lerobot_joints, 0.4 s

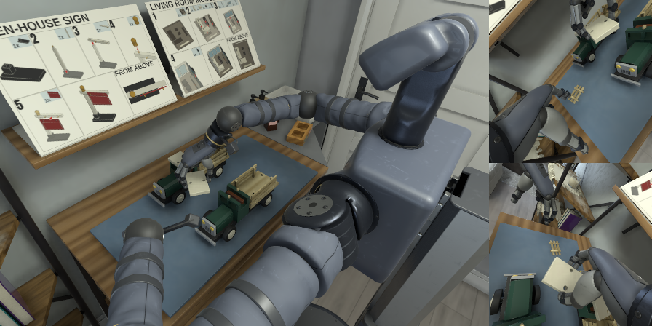R joints 77 12 -80 93 64 -63 23, 504 125 206, 0 0 -100, 51 86 0, 55, tips 15 13 125, 24 83 126, 7 83 125, -10 43 56, -22 42 51. L joints 63 93 -81 127 66 -39 23, 421 349 164, 0 -1 -100, -94 34 -1, 96, tips 15 11 123, 23 -104 125, 7 -106 126, -10 -40 66, -21 -39 59. Torso joints 799. Base. Camera -21 541 820, 49 -60 -63, -75 -66 5
{"right_j1.pos": 76.5, "right_j2.pos": 11.7, "right_j3.pos": -80.5, "right_j4.pos": 93.1, "right_j5.pos": 63.7, "right_j6.pos": -62.7, "right_j7.pos": 22.7, "right_grip.pos": 58, "right_thumb_x.pos": 15.4, "right_thumb_y.pos": 12.5, "right_thumb_z.pos": 124.5, "right_index_x.pos": 23.8, "right_index_y.pos": 82.9, "right_index_z.pos": 125.6, "right_middle_x.pos": 6.6, "right_middle_y.pos": 82.7, "right_middle_z.pos": 125.1, "right_ring_x.pos": -9.7, "right_ring_y.pos": 43.1, "right_ring_z.pos": 55.7, "right_little_x.pos": -22.0, "right_little_y.pos": 41.8, "right_little_z.pos": 50.8, "left_j1.pos": 62.7, "left_j2.pos": 93.4, "left_j3.pos": -80.5, "left_j4.pos": 127.1, "left_j5.pos": 66.3, "left_j6.pos": -39.4, "left_j7.pos": 23.2, "left_grip.pos": 100, "left_thumb_x.pos": 15.3, "left_thumb_y.pos": 11.2, "left_thumb_z.pos": 123.3, "left_index_x.pos": 23.2, "left_index_y.pos": -103.6, "left_index_z.pos": 125.0, "left_middle_x.pos": 6.6, "left_middle_y.pos": -105.7, "left_middle_z.pos": 125.7, "left_ring_x.pos": -9.8, "left_ring_y.pos": -40.4, "left_ring_z.pos": 66.3, "left_little_x.pos": -21.0, "left_little_y.pos": -39.3, "left_little_z.pos": 59.3, "t1.pos": 798.7, "forward.pos": 0.0, "left.pos": 0.0, "turn_left.pos": 0.0}

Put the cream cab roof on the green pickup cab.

{"right_j1.pos": 75.0, "right_j2.pos": 20.6, "right_j3.pos": -77.4, "right_j4.pos": 102.1, "right_j5.pos": 75.5, "right_j6.pos": -63.4, "right_j7.pos": 3.6, "right_grip.pos": 42, "right_thumb_x.pos": 16.2, "right_thumb_y.pos": 27.3, "right_thumb_z.pos": 123.1, "right_index_x.pos": 22.7, "right_index_y.pos": 76.2, "right_index_z.pos": 125.1, "right_middle_x.pos": 6.3, "right_middle_y.pos": 75.6, "right_middle_z.pos": 124.0, "right_ring_x.pos": -9.8, "right_ring_y.pos": 43.3, "right_ring_z.pos": 55.6, "right_little_x.pos": -21.5, "right_little_y.pos": 41.4, "right_little_z.pos": 51.2, "left_j1.pos": 62.7, "left_j2.pos": 93.4, "left_j3.pos": -80.6, "left_j4.pos": 127.1, "left_j5.pos": 66.2, "left_j6.pos": -39.4, "left_j7.pos": 23.2, "left_grip.pos": 100, "left_thumb_x.pos": 15.5, "left_thumb_y.pos": 11.2, "left_thumb_z.pos": 123.3, "left_index_x.pos": 23.2, "left_index_y.pos": -104.5, "left_index_z.pos": 124.7, "left_middle_x.pos": 6.6, "left_middle_y.pos": -105.1, "left_middle_z.pos": 125.7, "left_ring_x.pos": -9.8, "left_ring_y.pos": -40.4, "left_ring_z.pos": 66.3, "left_little_x.pos": -21.6, "left_little_y.pos": -39.3, "left_little_z.pos": 59.5, "t1.pos": 798.9, "forward.pos": 0.1, "left.pos": 0.0, "turn_left.pos": 0.0}
